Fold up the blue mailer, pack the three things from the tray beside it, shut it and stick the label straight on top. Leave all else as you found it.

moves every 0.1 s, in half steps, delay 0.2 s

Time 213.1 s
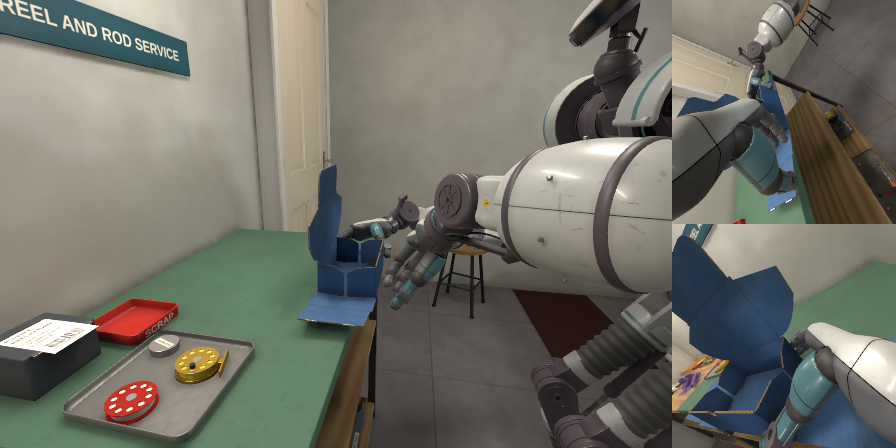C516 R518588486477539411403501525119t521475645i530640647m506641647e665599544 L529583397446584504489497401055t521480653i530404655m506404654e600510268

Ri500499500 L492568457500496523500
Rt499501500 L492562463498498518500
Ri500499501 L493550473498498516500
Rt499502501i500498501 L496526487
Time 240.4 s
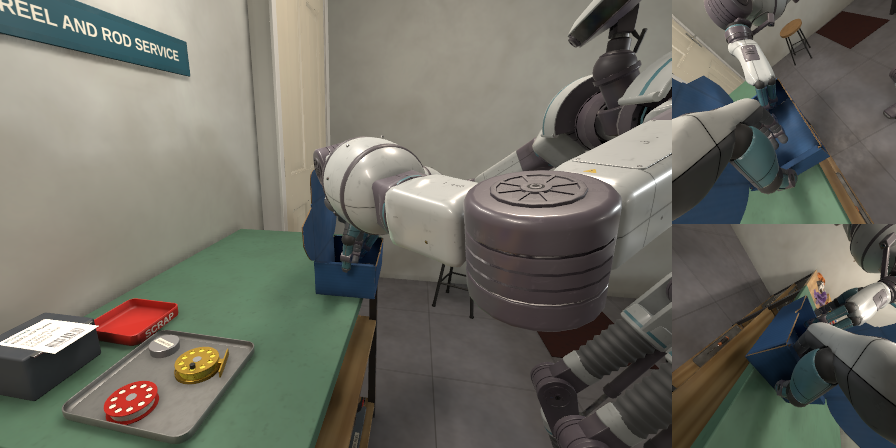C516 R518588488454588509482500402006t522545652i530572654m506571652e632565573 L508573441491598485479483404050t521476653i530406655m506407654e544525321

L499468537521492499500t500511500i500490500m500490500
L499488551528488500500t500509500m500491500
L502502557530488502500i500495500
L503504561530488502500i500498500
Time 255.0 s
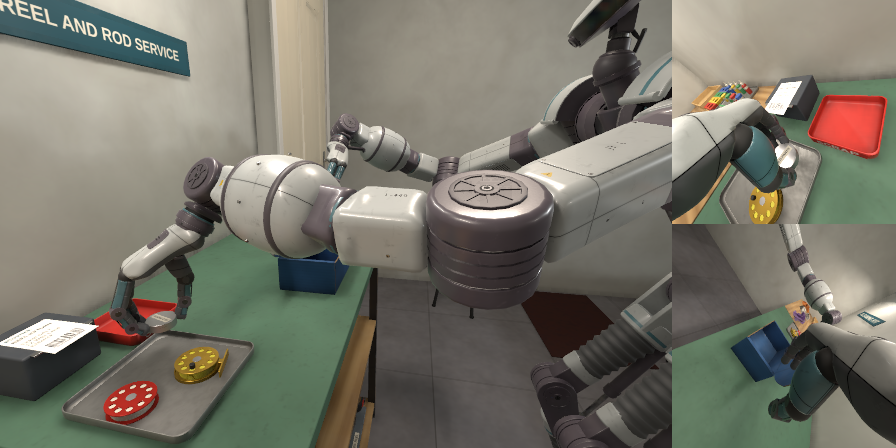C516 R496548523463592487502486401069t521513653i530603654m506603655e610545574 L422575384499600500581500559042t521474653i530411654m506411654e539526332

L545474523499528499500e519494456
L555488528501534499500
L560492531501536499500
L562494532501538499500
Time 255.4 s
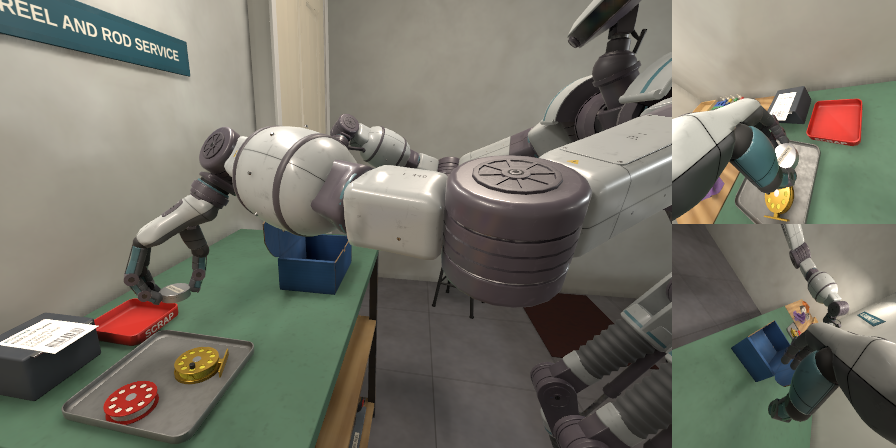C516 R495548523463592486502486401069t521513653i530603654m506603655e610545574 L431567389500600499591501541042t521474653i530411654m506411654e542524324

L562494532501538499500
L560494531501538499500
L559496532501536499500e523494464
L559496532501536499500
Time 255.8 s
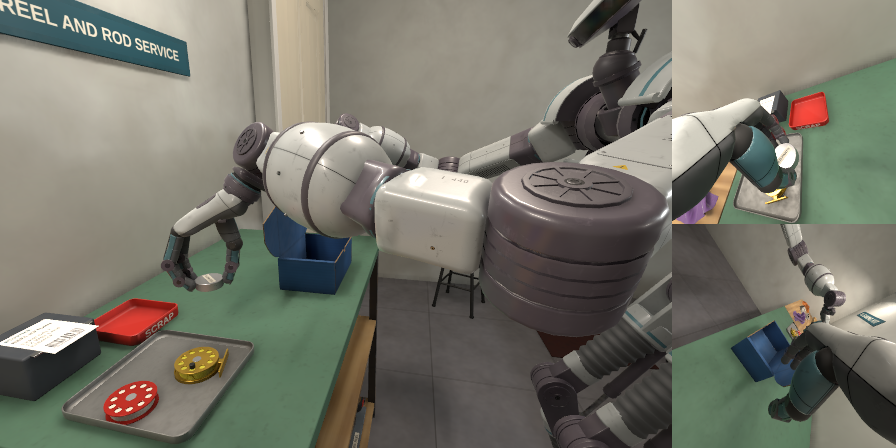C516 R495548523463592486502486401069t521513653i530603654m506603655e610545574 L444566396499600499599501514042t521474653i530411654m506411654e548525314

L560494531501538499500
L560496531501538499500
L560494534501538499500
L560496534501538499500
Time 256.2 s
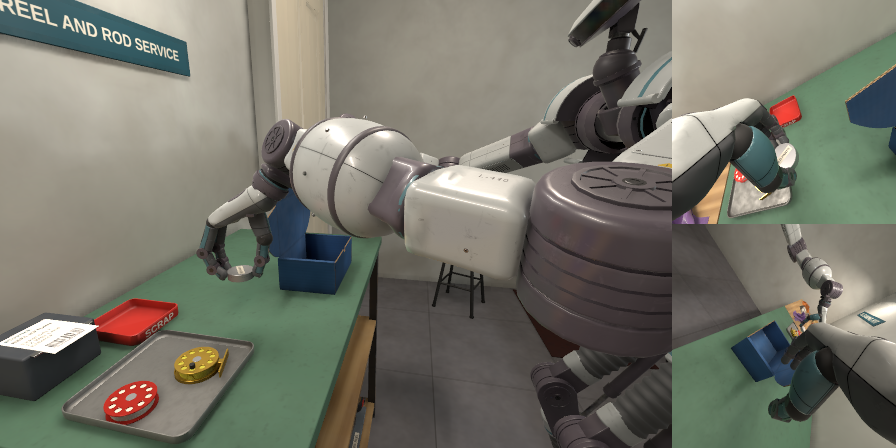C516 R496548523463592486502486401069t521513653i530603654m506603655e610544574 L457565403499600499599501486042t521474653i530411654m506411654e553524307

L559496532501538499500
L560494531501538499500e515488478
L560492531501536499500
L560494534501536499500
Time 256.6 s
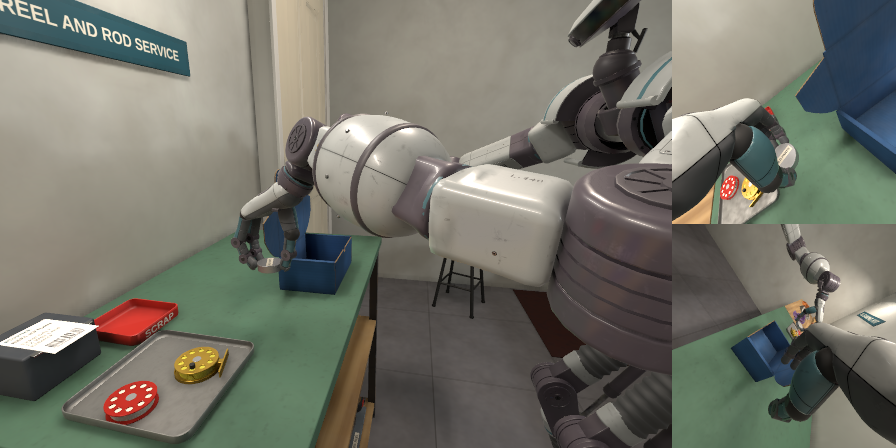C516 R495548523463592486502486401069t521513653i530603654m506603655e610545574 L470564410499600499591501459042t521474653i530411654m506411654e556523302

L554496539500536497500
L549496548500536497500
L536498566501534499500t503481496
L523500584501532499500
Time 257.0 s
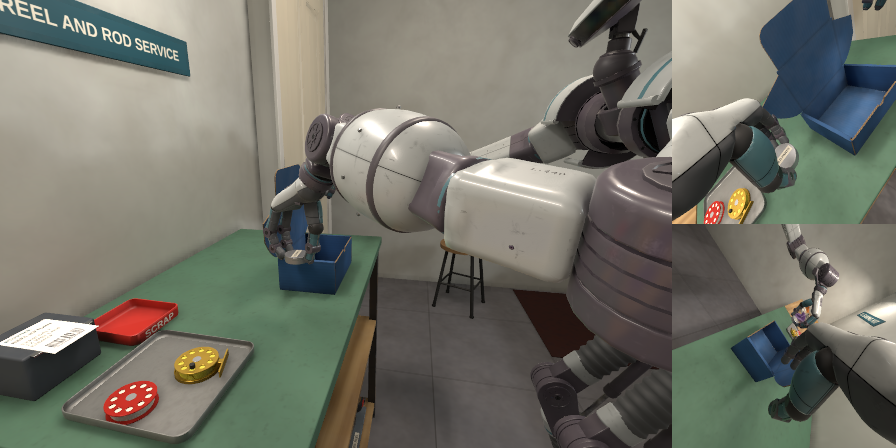C516 R496548523463592487502486401069t521513653i530603654m506603655e610545574 L483562418499600499577500436042t521474653i530411654m506411654e557523302

L512502599501530499500i499513497e454508564
L508502606500530500500t502482496
L504502608500528500500t501482497i499512498
L505506603501528499500
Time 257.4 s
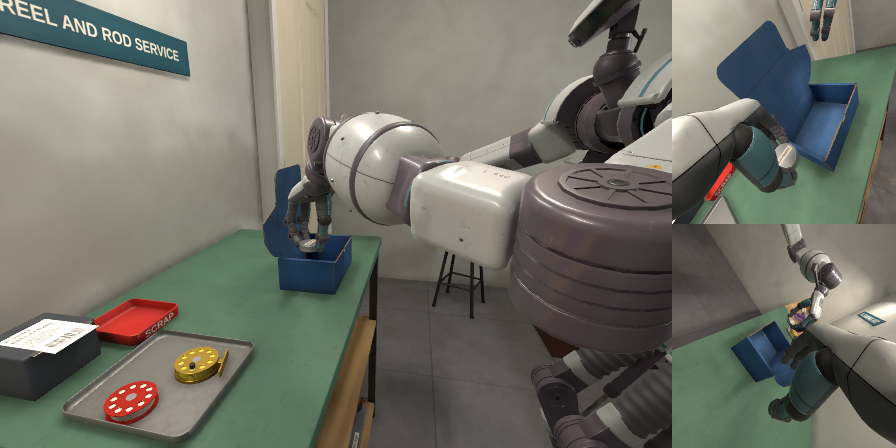C516 R495548523463592487502486401069t521513653i530603654m506603655e610544574 L486562439500600500559500419043t522474653i530411654m506411654e548525315

L504524582500522500500
L505542557501514501500
L502534528501508501500t501484497i500511498m501505499
Lt501485497i500510498
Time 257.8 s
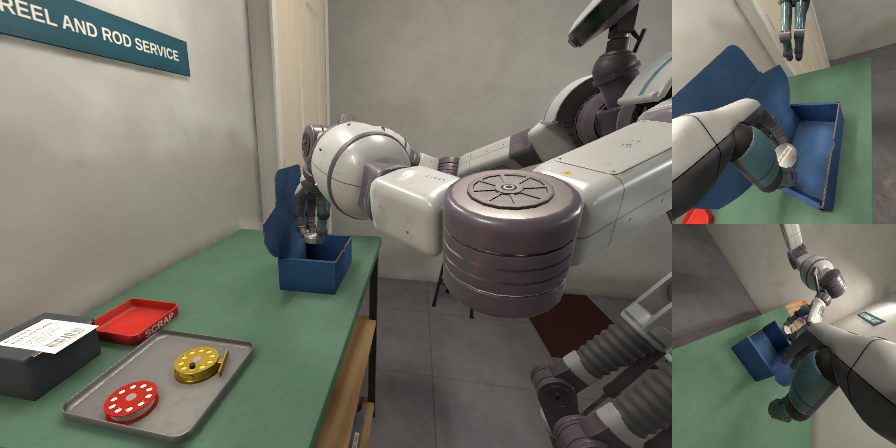C516 R495548523463592487502486401069t521513653i530603654m506603655e610544574 L487567457500600499545499411043t522474653i530411655m506411654e541529330

Lt501486497
L501498499
L501504501t501487498i499509498m500505499
L500530503t501486498e503508500
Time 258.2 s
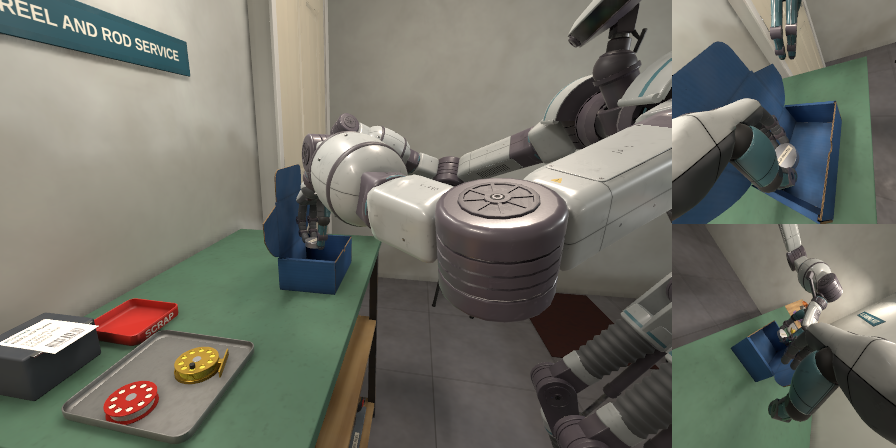C516 R496548523463592487502486401069t521513653i530603654m506603655e610544574 L487569458500600500544500410043t522474653i530411655m506411654e541530330

L499558504t501485497i499510498e506520500
L500572503e508528503
L499570501e510530502
L499560499e508526503
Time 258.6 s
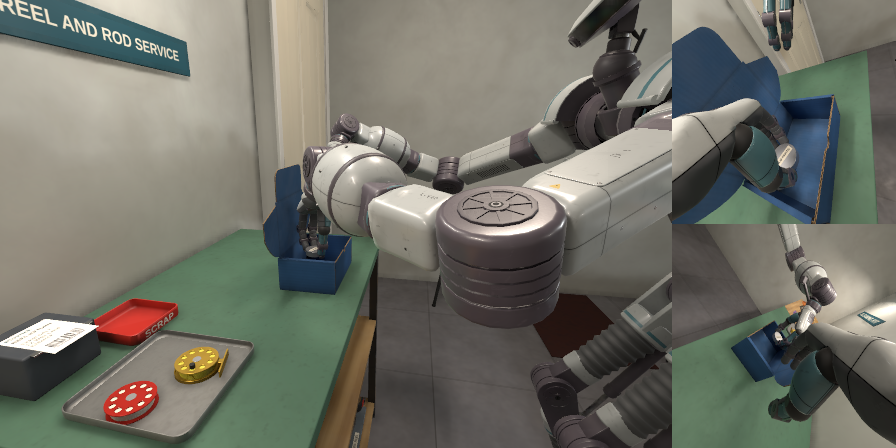C516 R496548523463592487502486401069t521513653i530603654m506603655e610545574 L487579459500600500544500410043t522475653i529411655m506411654e542534331

L503556500e508524500
L501542501
L500532500
L500516500
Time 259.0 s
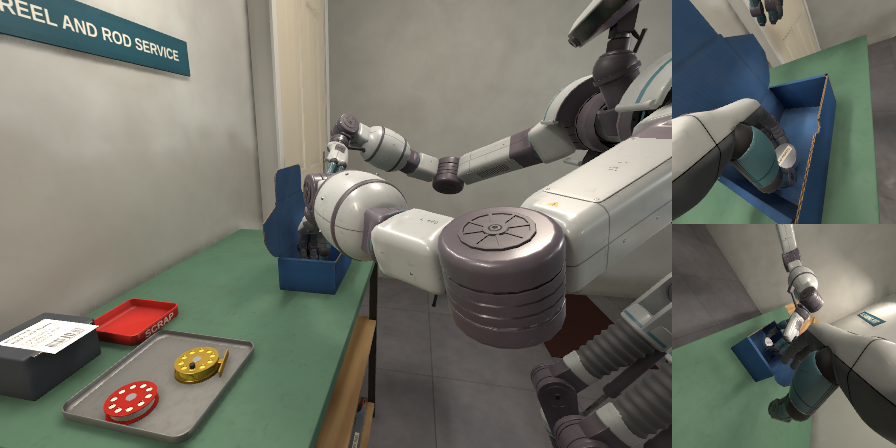C516 R495548523463592487502486401069t521513653i530603654m506603655e610545574 L487591459500600500544500410043t522475653i529411655m506411655e543539331

L500504500
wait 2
L500502500t500492499i500505499m500502499
Lt501500500i500501500m500501500
L499502501t500501500i500499500m500499500
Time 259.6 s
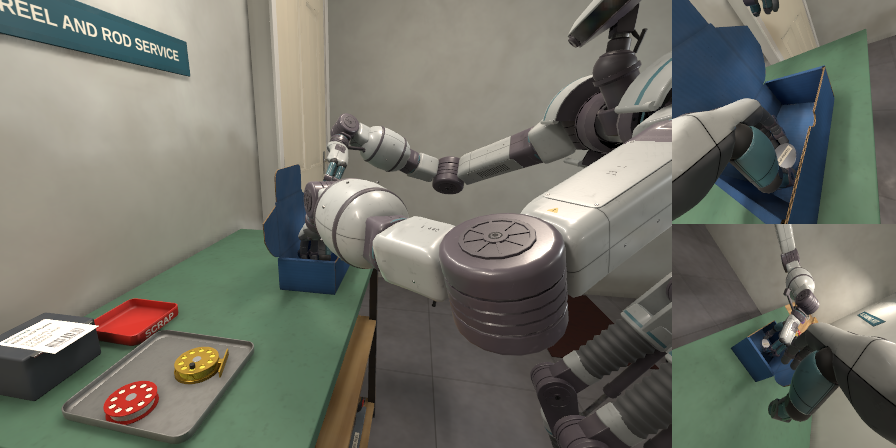C516 R496548523463592487502486401069t521513653i530603654m506603655e610545574 L487593459500600500544500410043t522475653i529411655m506411655e544540331

L499494501
L500464500t499500500i500499500m500498500
L501430499t500501500i500499500
L500406497t500505500i500495500m500495500
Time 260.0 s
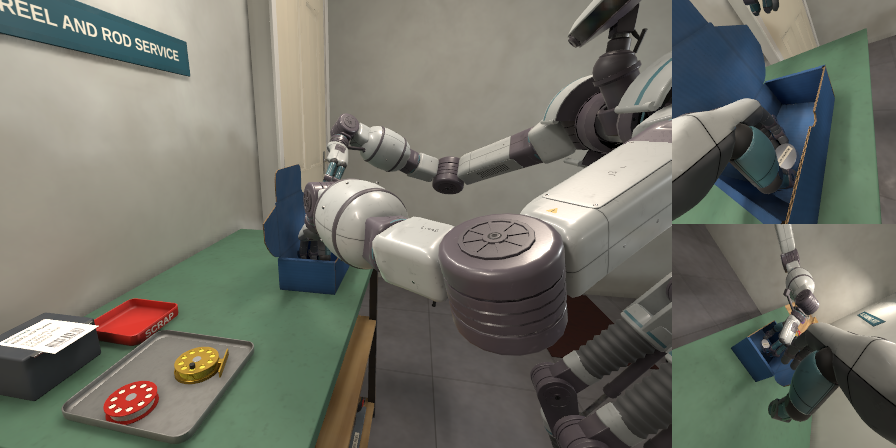C516 R495548523463592487502486401069t521513653i530603654m506603655e610545574 L487593459500600500544500410047t522477653i530409655m506410655e544539331

L502402493t500501500i500498500m500498500e487452493
L498414472500498500500t500503500i500496500m500495500
L497436448499496499500t500505500i500494500m500494500
L497462419500494497500t500509500i500491500m500491500
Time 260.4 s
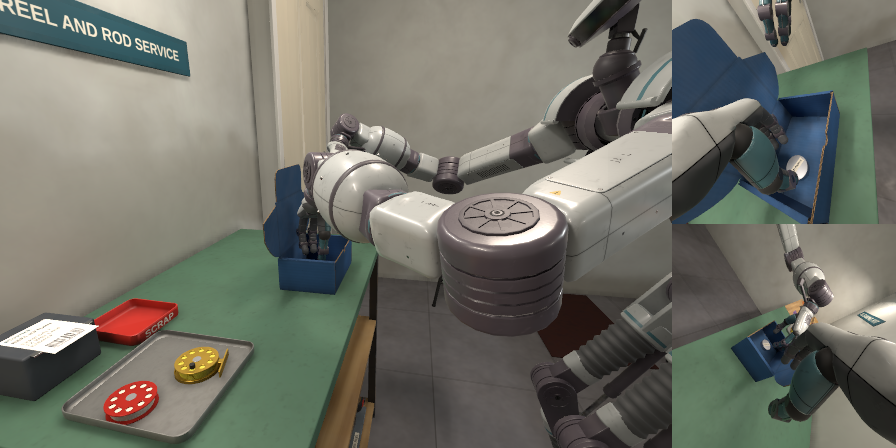C516 R496548523463592487502486401069t521513653i530603654m506603655e610544574 L487573458499600500544500410053t522479653i530406655m506406655e542530328

L493474398501492499500t500511500i500489500m500489500
L493482390500490500500t500512500i500489500m500489500e545476414
L493484392500490500500i500491500m500491500
L486488397499490499500
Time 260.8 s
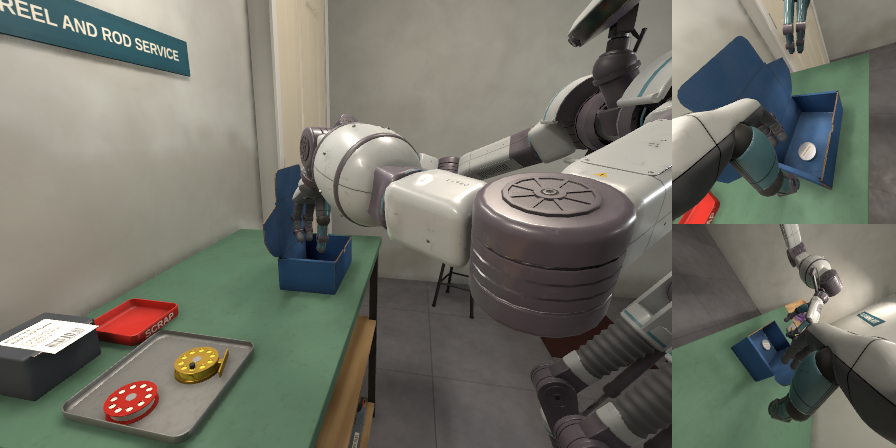C516 R495548523463592486502486401069t521513653i530603654m506603655e610545574 L486565439499600500549500413072t522489653i530396655m506396655e549526313

L475492402499490499500
L456498409499490499500
L439502414500490500500e522484471
L428506420500490500500
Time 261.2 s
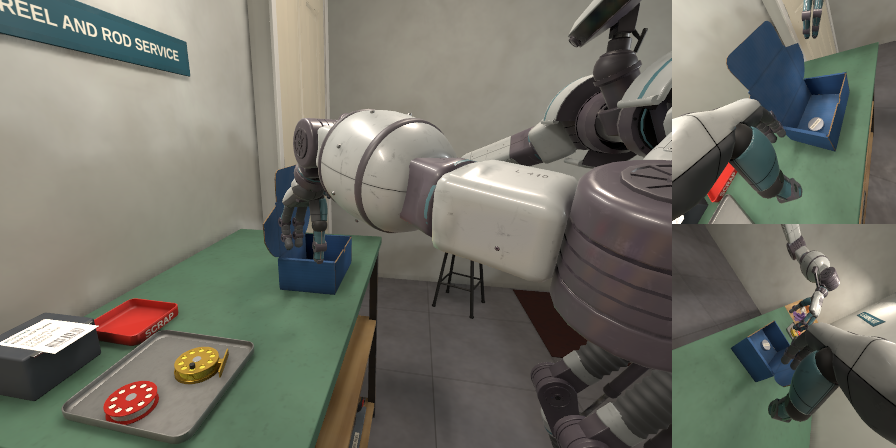C516 R496548523463592486502486401069t521513653i530603654m506603655e610545574 L482562417499600500555500417086t522495653i530389655m506389655e558522300

L425508420500488500500
L424508421499488499500
L425508420500488500500
L425508422499488501500e500496500
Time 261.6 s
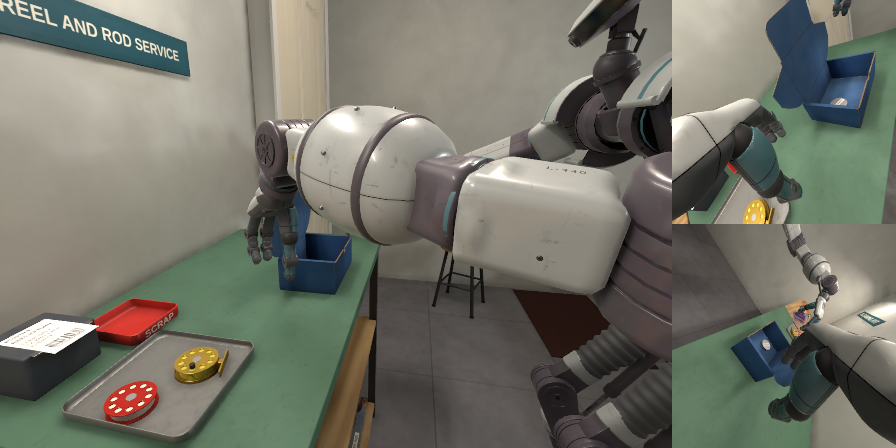C516 R495548523463592487502486401069t521513653i530603654m506603655e610545574 L467563399500600500562500422086t522495653i530389655m506389655e560521297

L426508421499488501500e496496504
L425506422499488501500e490496510
L424508421499488501500e487498513
L425508420499488501500e483496517
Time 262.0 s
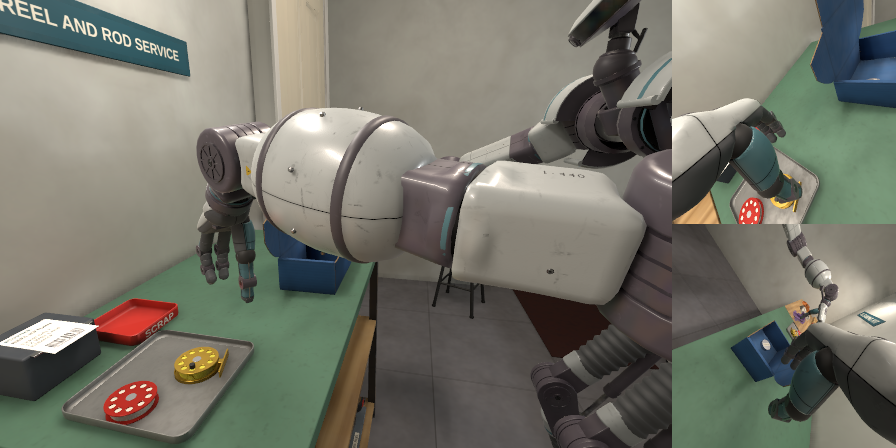C516 R496548523463592487502486401069t521513653i530603654m506603655e610544574 L450565381501600501569500427086t522495653i530389655m506389655e559521299

L425508420499488501500
L425508422499488501500
L431518428499490501500
L451544450497492503500
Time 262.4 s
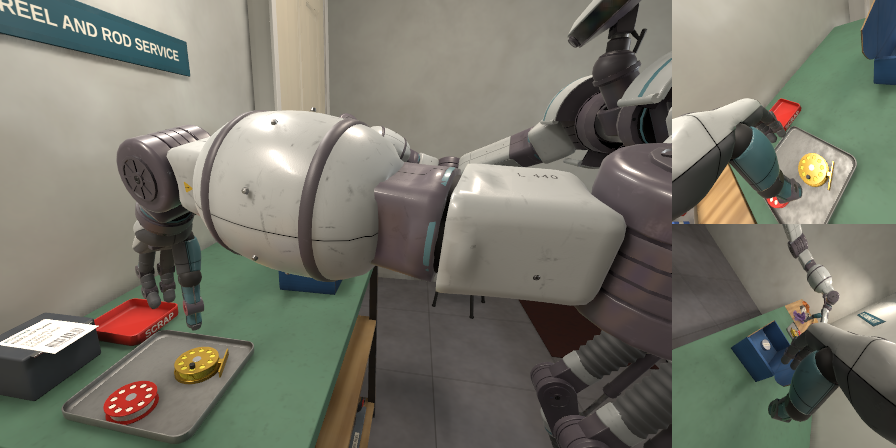C516 R495548523463592487502486401069t521513653i530603654m506603655e610544574 L434566363501600501575500434086t522495653i530389655m506389655e555520304

L475568474
L492552491499498501500
hold
L501500501
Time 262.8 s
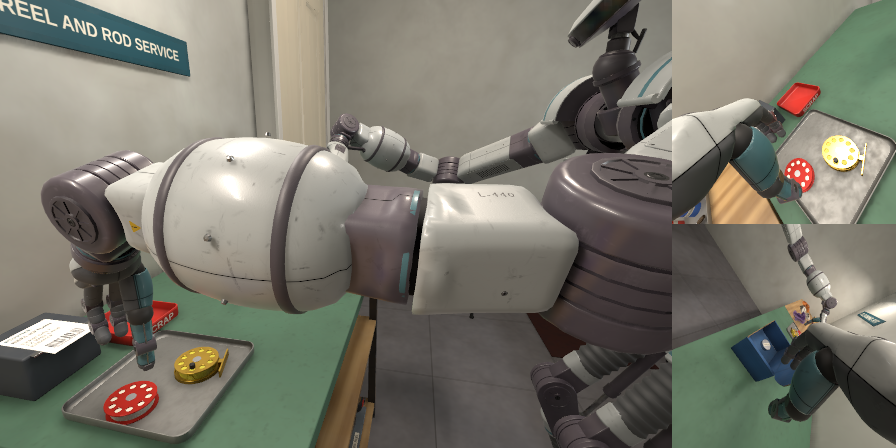C516 R495548523463592487502486401069t521513653i530603654m506603655e610545574 L425577354501600500578499437086t522495653i530389655m506389655e552524308

hold
hold
hold
L499500501
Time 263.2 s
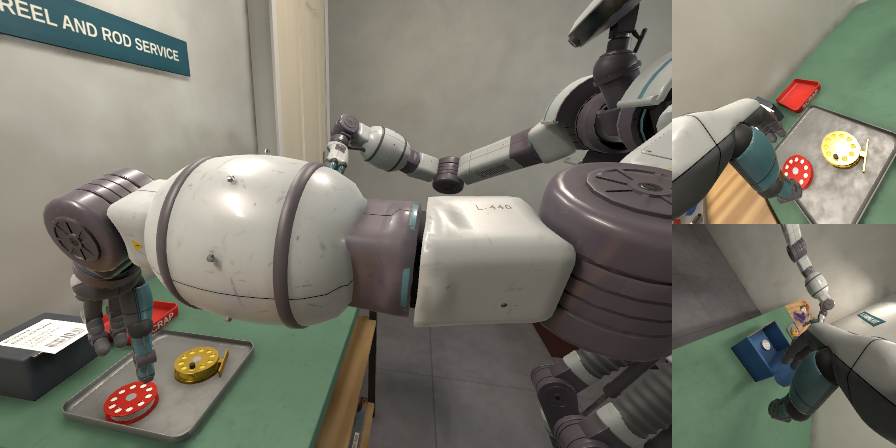C516 R496548523463592487502486401069t521513653i530603654m506603655e610545574 L425577354500600500578500437086t522495653i530389655m506389655e552525308

L499500501
hold
hold
L502530493e506506497
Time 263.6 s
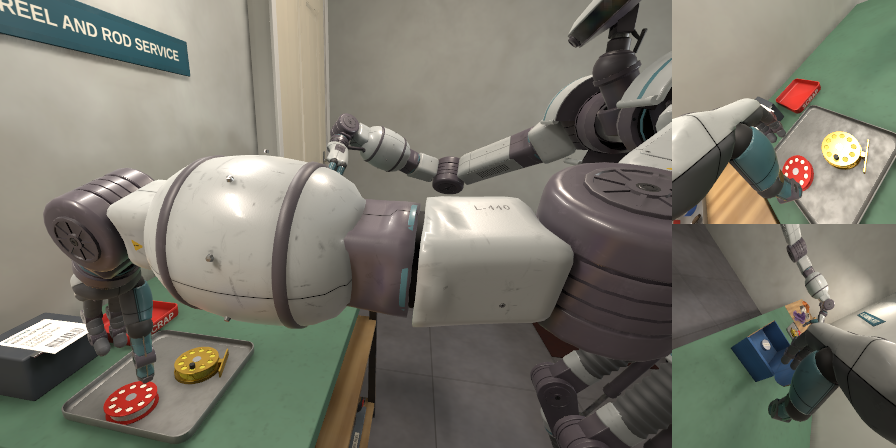C516 R496548523463592487502486401069t521513653i530603654m506603655e610545574 L425578354500600500578500437086t522495653i530389655m506389655e552525308

L502556487e506516500
L502558490e504520501
L500544497e501516504
L500538500
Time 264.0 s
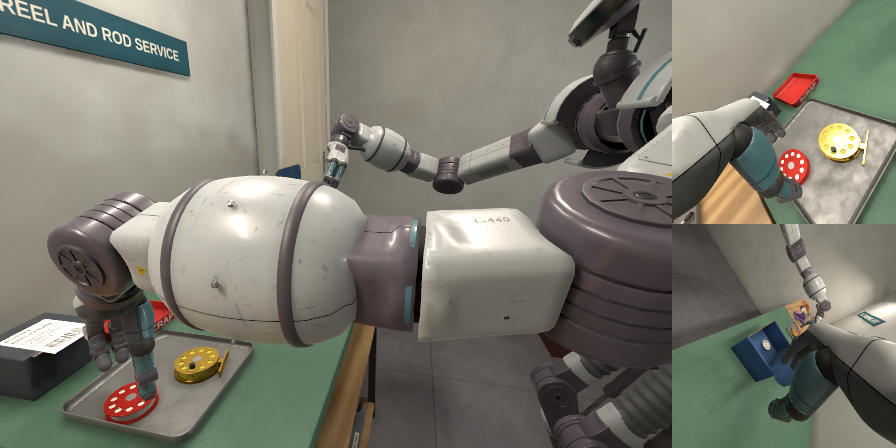C516 R495548523463592487502486401069t521513653i530603654m506603655e610545574 L425586352500600500578500437086t522495653i530389655m506389655e553527308

L499530501
L500524500
L500512500t500498500m500502500
Lt500495500i500504500m500505500
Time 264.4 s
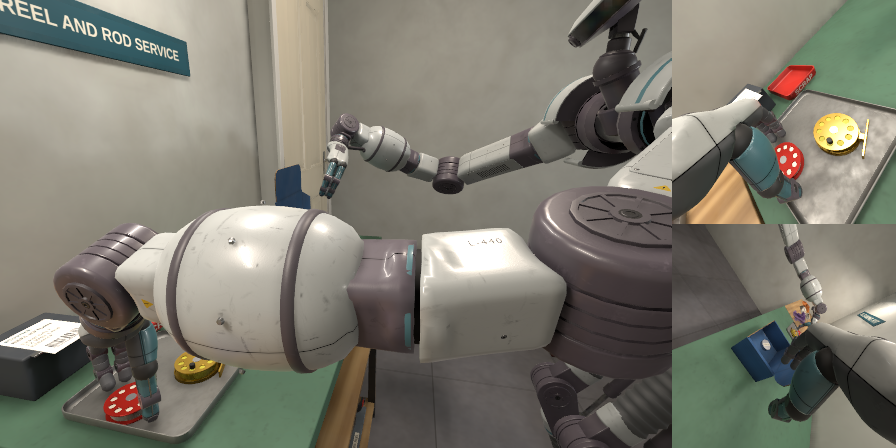C516 R496548523463592487502486401069t521513653i530603654m506603655e610545574 L425593352500600500578500437086t522495653i530389655m506389655e553530310

L501498499t500491500i500507500m500508500
Lt500489500i500510500m500511500
Lt500489500i500511500m500511500
Lt500497500i500504500m500505500
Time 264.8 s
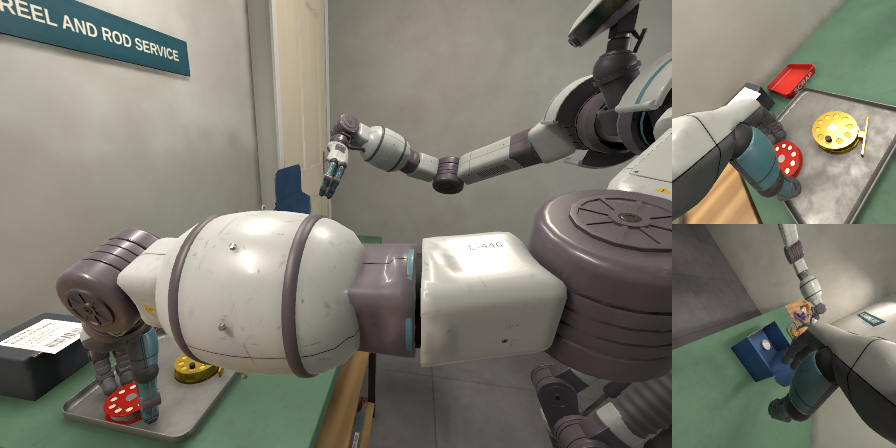C516 R496548523463592487502486401069t521513653i530603654m506603655e610545574 L425593352500600500578500437071t522488653i530395655m506397655e553530310

Lt499503500i500504500m500500499
Lt500499500m500502500
Lt500491499i500506499m500504499
L500494500t501484498i500509498m500506499
